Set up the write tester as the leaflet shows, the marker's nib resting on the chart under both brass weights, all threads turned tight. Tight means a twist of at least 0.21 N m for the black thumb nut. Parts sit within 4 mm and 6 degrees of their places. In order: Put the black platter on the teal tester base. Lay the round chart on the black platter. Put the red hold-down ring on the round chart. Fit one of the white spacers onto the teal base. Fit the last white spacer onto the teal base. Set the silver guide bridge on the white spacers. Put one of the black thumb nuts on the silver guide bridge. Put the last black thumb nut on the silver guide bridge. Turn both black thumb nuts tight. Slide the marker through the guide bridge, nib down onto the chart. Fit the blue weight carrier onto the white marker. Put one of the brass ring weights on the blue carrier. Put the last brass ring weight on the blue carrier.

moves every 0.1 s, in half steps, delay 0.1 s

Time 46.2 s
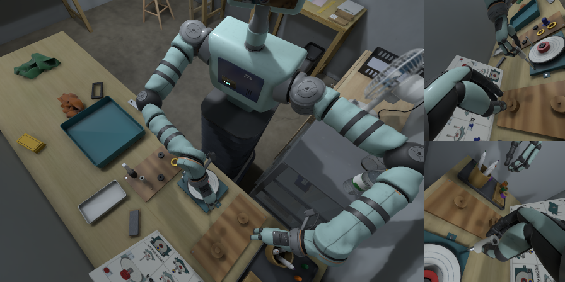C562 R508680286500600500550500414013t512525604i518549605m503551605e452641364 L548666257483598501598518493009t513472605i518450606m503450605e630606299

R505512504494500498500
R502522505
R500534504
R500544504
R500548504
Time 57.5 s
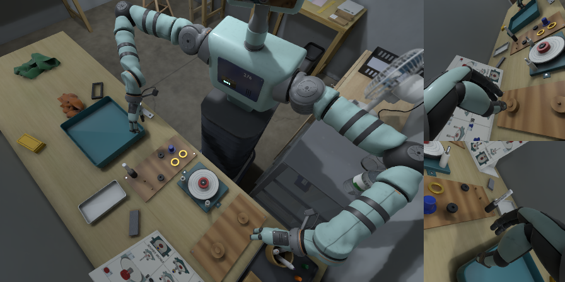C562 R430683367501600499478499402047t513510604i518569605m504569605e421614459 L548666257482598501598518493009t513472605i518450606m503450605e630606299

R474514600502522501500
R474516600502520501500
R470518598502518501500
R469520598500516500500
R466524588500514500500
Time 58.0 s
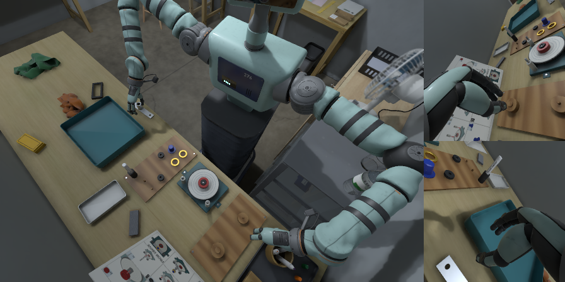C562 R422688394500600500459500409047t513510604i518569605m504569605e432589465 L548666257482598501598518493009t513472605i518450606m503450605e630606299

R467526575502512501500
R477524553502510501500
R487518529
R494510513
hold
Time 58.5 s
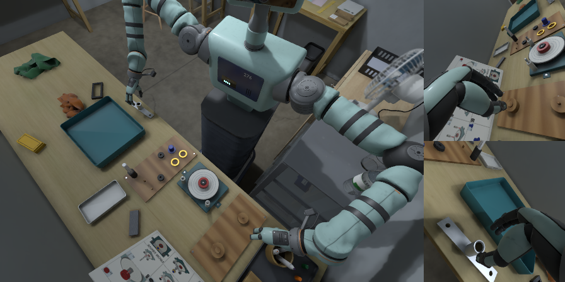C562 R415695411500600500451500413047t513510604i518569605m504569605e435589469 L548666257483598501598517493009t513472605i518450606m503450605e630606299

hold
hold
R501506503t500507500i500494500m500494500
R502516501t500513500i500489500m500489500
R500530500i500488500m500488500
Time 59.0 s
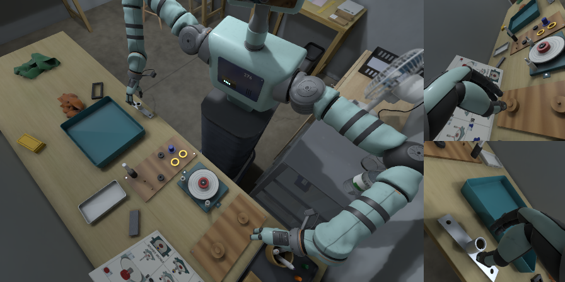C562 R415697411500600500451500413041t513512604i518566606m504566605e434590469 L548666257483598501598518493009t513472605i518450606m503450605e630606299

R502540501t500511500i500488500m500488500
R502534501t500503500i500494500m500494500
R501522503t500499501i500499500m500496500
R501510503500502500500t500505499i500495499m500499499
R501502503t501512496i499491497m500498498
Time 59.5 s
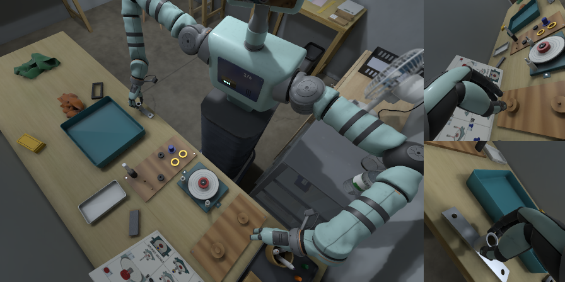C562 R415705411500600500450500413022t513521605i518556606m504554606e430597468 L548666257483598501598517493009t513472605i518450606m503450605e630606299

Rt501513496
Rt501514496i499490497m500496499
R502496501t502513497
R502492501
R501482503m500496499
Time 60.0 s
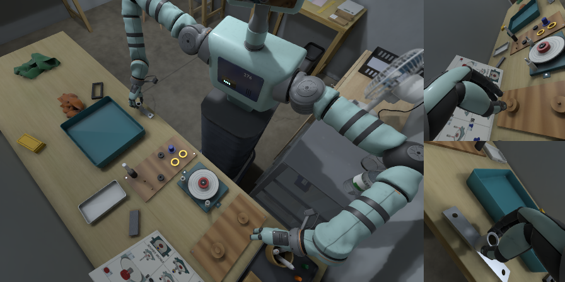C562 R415705411500600500450500413019t512523604i517555605m504554605e429598468 L548666257483598501598517493009t513472605i518450606m503450605e630606299

R501468503
R502444501
R503428497
R512436481t501514496i500489497
R525456458t501516495i500488496m500496498
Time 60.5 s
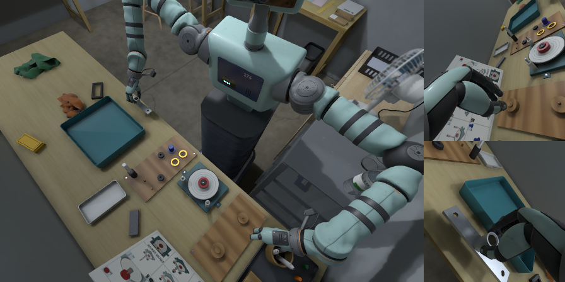C562 R415693410500600500450500413019t513522604i517555605m503553605e435588469 L548666257483598501598517493009t513472605i518450606m503450605e630606299

R534470432t501518494i500487496m500495498
R536476413
R533480403498502499500
R531482398498504499500t502518495
R527484396
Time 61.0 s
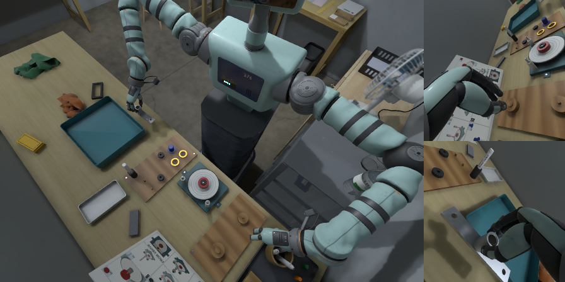C562 R424686388500600501449500414018t512523604i518555606m503553605e430591465 L548666256483598501598517493009t513472605i518450606m503450605e630606298

R525484397498502499500e449630461
R525486397
R524486395499502502500
R526486396
R527486396500502500500
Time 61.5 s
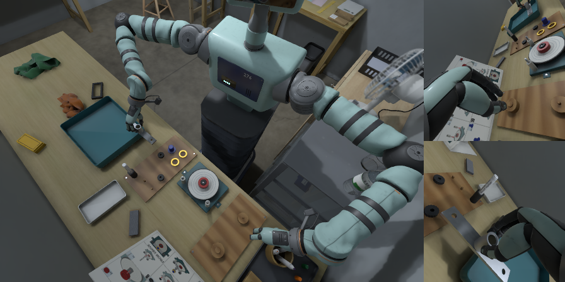C562 R430683359500600501447501415018t512523604i518555606m503553605e418624451 L548666257483598501598517493009t513472605i518450606m503450605e630606299

R531488398498504499500
R537488400497504501500
R543488405
R552486409497502501500
R564488419
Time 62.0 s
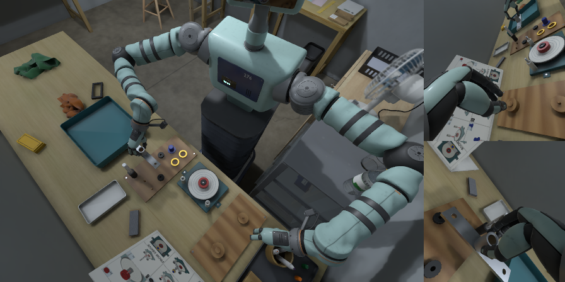C562 R441680331500600501446501416018t512523604i518555606m503553605e417640420 L548666257483598501598517493009t513472605i518450606m503450605e630606299

R576488430498504499500
R589488445t503518494
R599488458
R602490470499502502500
R603492475
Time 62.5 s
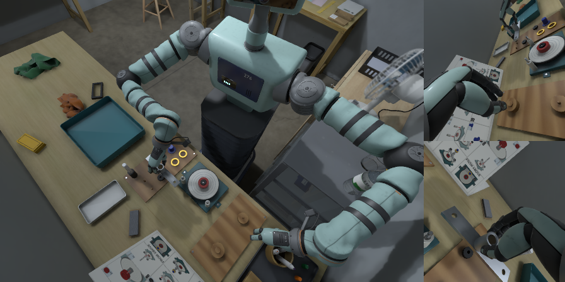C562 R464678314500600500444500417018t513523604i518555606m503553605e427644392 L548666256483598501598517493009t513472605i518450606m503450605e630606299

R602494470498502499500
R598498464
R584502456
R568506453
R545508463498502499500
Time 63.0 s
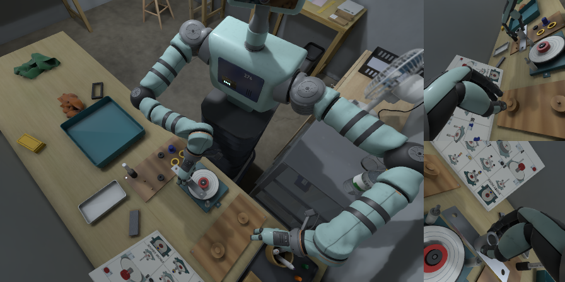C562 R490679303500600500442500418018t513523604i518555606m503553605e444644371 L548666256483598501598518493009t513472605i518450606m503450605e630606299

R522510479
R506504492
R500498500
hold
hold
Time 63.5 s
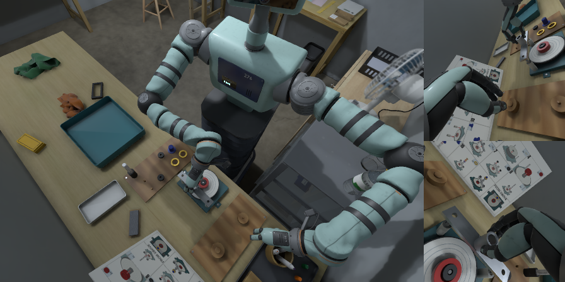C562 R495681298500600500442500419018t513523604i518555606m503553605e452644366 L548666257483598501598518493009t513472605i518450606m503450605e630606299

hold
hold
R498496504
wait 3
R499498506497498501500
R499502506497496501500
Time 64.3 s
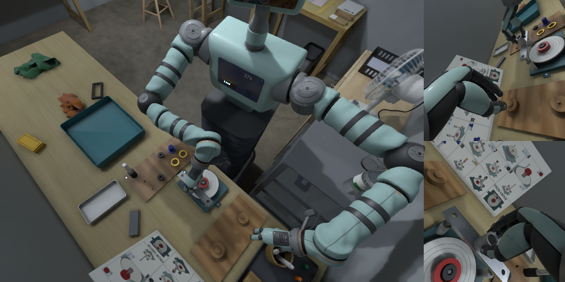C562 R495681298500600500442500419018t513523604i518555606m503553605e451644366 L548666256482598501598518493009t513472605i518450606m503450605e630606299

R498500504497498501500
R498498504
Ri499486495m501496499
hold
hold
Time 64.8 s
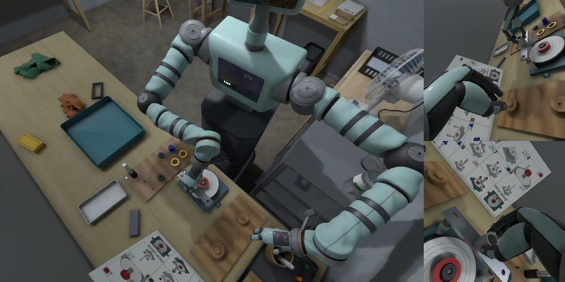C562 R495682298499600498443498418018t513523604i518555606m503553605e451645367 L548666256482598501598518493009t513472605i518450606m503450605e630606299

R500502504
R500510504
R499520502
R501526503
R501522503
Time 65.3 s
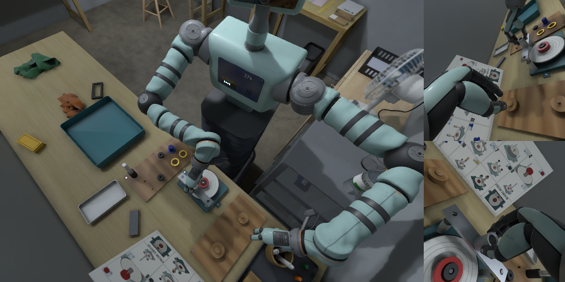C562 R495685299499600498443498418019t513523604i518555605m504554606e451647367 L548666257482598501598518493009t513472605i518450606m503450605e630606299

R498514504
hold
R500498504
hold
hold
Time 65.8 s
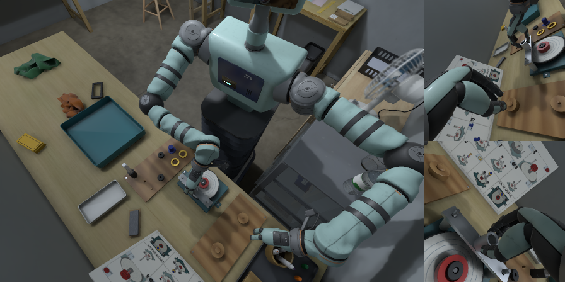C562 R495689299499600498443498418018t513523604i518555606m504554606e451649368 L548666257482598501598518493009t513472605i518450606m503450605e630606299

Rt502513496i499489497m500496499
R501498503500502500500t501505499i500496499m500499500
R501498503500500500500t500499500i500501500m500501500
Rt500499500i500501500m500501500
R498496504t500498500i500502500m500502500
R498494504t500498500i500502500m500502500
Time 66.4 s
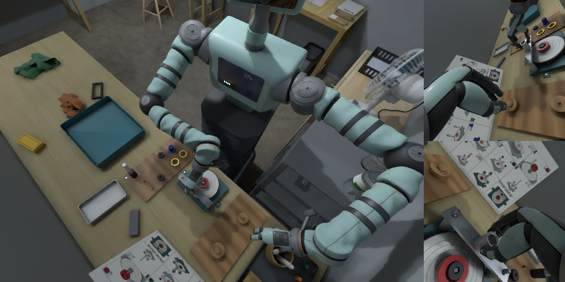C562 R495689299499600498443498418022t513522604i518557606m504555606e452649368 L548666257482598501598518493009t513472605i518450606m503450605e630606299

R499484502t500494500i500506500m500507500
R499474502t500490500i500510499m500511499
R495464507500496500500t500488500i500512499m500513499
R487458510500492500500
R469470515500486500500t500495500i499504500
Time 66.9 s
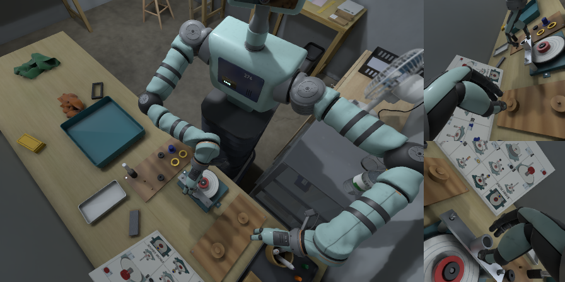C562 R494684299499600498444498417041t513513604i518566605m504566605e450647368 L548666256482598501598518493009t513472605i518450606m503450605e630606299

R449488522500478500500
R441504527500472500500
R437512529500468500500
R440516528502466501500
R443518526502466501500
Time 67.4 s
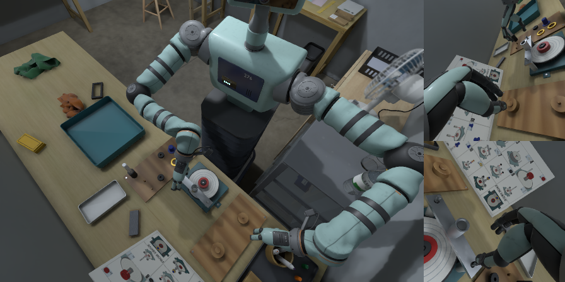C562 R481682304499600498463498407050t513508604i517570605m504571605e437646379 L548666257482598501598518493009t513472605i518450606m503450605e630606299

R447520523501466498500
R446524524501466498500
R446528524502466501500
R446530524502466501500
R448536525500468500500
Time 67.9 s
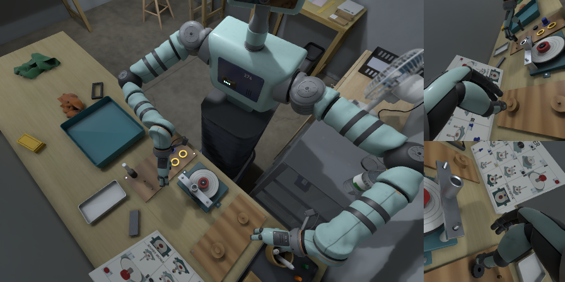C562 R466689310500600499495499400050t513508604i517570605m504571605e426647396 L548666257482598501598518493009t513472605i518450606m503450605e630606299

R453540523500472500500
R469532515500480500500
R483522508500490500500
R494512504500496500500
hold
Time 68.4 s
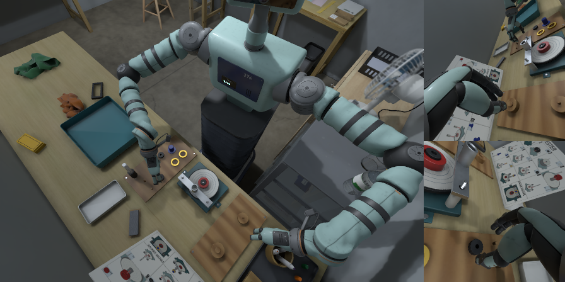C562 R456699315500600500517500401050t513508604i517570605m504571605e422648405 L548666257483598501598518493009t513472605i518450606m503450605e630606299

hold
hold
hold
R501506503t500504500i500497500m500497500
R501518503t500509500i500491500m500492500
R501530503t500513500i500488500m500488500
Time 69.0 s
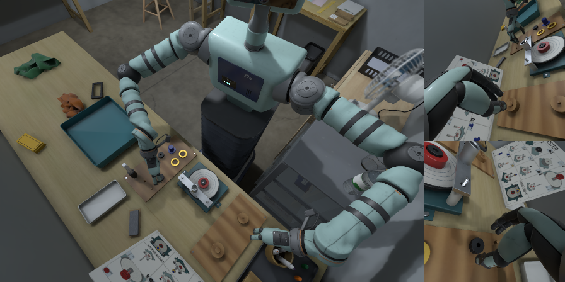C562 R456700315500600500518500402049t513508604i517570605m504570605e423648405 L548666257482598501598518493009t513472605i518450606m503450605e630606299

R501540503t500512500i500488500m500488500
R500534504t500510500i500495500m500490500
R501522503t500503500i500495500m500495500
R501512503i500498500m500501500
R500504504500502500500t501506498i500495499m500499499
